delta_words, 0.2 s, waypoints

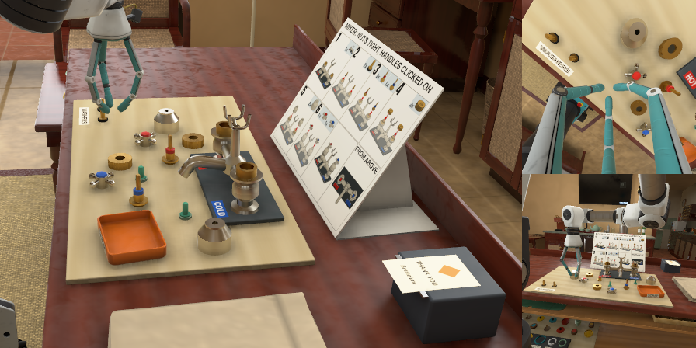R -272 540 1329, 0 100 0, 49 0 -87, 20, tips 0 -17 199, 14 8 199, -15 8 199. Base. Camera 626, 3 45 89, 100 -6 0

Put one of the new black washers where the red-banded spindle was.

R left 27 down 1 away 58 tipaway 0 close 1t500499500i500500500m501500500 B500500500
